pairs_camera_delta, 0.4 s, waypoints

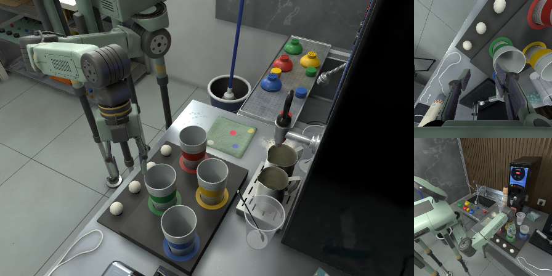R -183 66 724, 3 82 57, 97 -16 18, 52. Base. Camera 1578, 0 -68 -73

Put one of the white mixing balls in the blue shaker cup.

position x=-58 y=+47 z=+39 rotation rx=+11.0 ry=-3.0 rz=-0.2 | base forward=-1 left=+0 turn_left=+0.0
